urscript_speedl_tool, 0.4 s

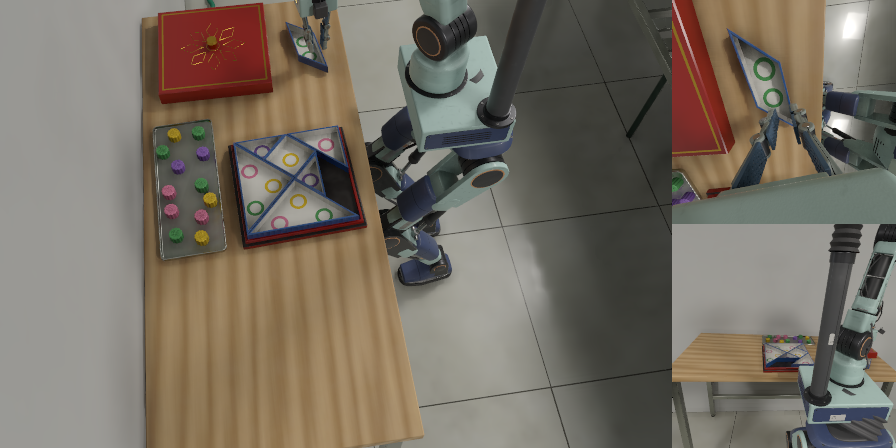R -59 1308 1262, -1 100 0, 95 1 31, 22. Base. Camera 1378, -1 88 48, 100 1 0

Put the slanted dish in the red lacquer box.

speedl(in_tool([0.000, 0.000, 0.000, 0.00, 0.00, 0.00]), a=5)
rq_move(214)
set_base([-0.004, -0.090, 0.000])
